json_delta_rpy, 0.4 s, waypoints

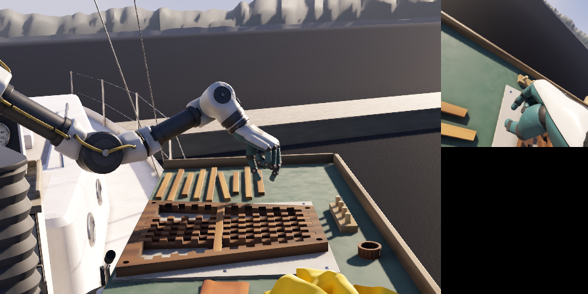R 620 -429 75, 1 -1 -100, 61 -79 1, 10, tips 15 29 124, 15 64 125, 7 44 74, -10 40 66, -21 40 59. Base. Camera -286 -1427 448, 60 77 -21, 78 -62 -5

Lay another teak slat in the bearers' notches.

{"arm": {"position": {"x": 0.7, "y": 0.3, "z": 0.3}, "rotation": {"roll": 0.1, "pitch": 0.0, "yaw": -0.1}, "thumb": {"thumb_x": -0.1, "thumb_y": 0.1, "thumb_z": 0.0}, "index": {"index_x": -0.2, "index_y": -0.3, "index_z": -0.1}, "middle": {"middle_x": -0.1, "middle_y": 0.1, "middle_z": 0.1}, "ring": {"ring_x": -0.1, "ring_y": 0.0, "ring_z": -0.8}, "little": {"little_x": 0.1, "little_y": 0.0, "little_z": -0.5}}, "base": {"forward": 27.5, "left": 2.2, "turn_left": 10.0}}
